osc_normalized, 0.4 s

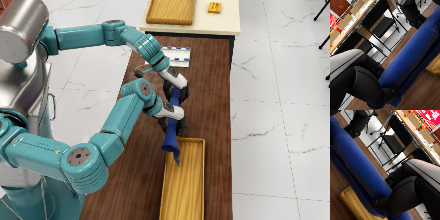R 610 -134 120, 0 0 -100, 100 5 0, 10, tips 19 31 125, 22 58 126, 4 54 124. L 637 13 120, 0 1 -100, -92 40 1, 9, tips 21 -31 124, 22 -57 126, 4 -53 125. Base. Camera 536 -952 991, 5 73 -69, 100 -8 -2

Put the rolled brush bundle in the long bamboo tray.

[-0.070, -0.532, -0.041, 0.001, -0.002, 0.008, 1.00, -0.002, 0.002, 0.001, 0.000, 0.000, 0.000, 0.000, 0.000, 0.000, -0.078, -0.537, -0.040, -0.009, 0.005, 0.015, 1.00, -0.001, -0.005, -0.006, 0.000, 0.000, 0.000, 0.001, 0.006, -0.003, 0.000, 0.000, 0.000]
